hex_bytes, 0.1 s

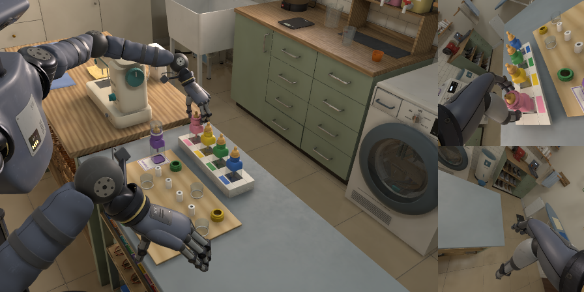R -64 609 514, 0 100 0, 100 0 6, 96, tips 15 -12 123, 21 106 124, 4 106 125, -13 107 122, -28 104 102. L -54 843 1396, 0 100 0, -79 0 62, 49, tips 15 -14 125, 24 -78 125, 6 -79 125, -10 -42 57, -22 -41 51. Base. Camera 987, 2 57 82, 100 -4 0

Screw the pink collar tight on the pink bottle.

8008008008008008000008008008008008008008008008008008008008008008008058057F780380365971380080080080080080080080080080080080080281282B800800800
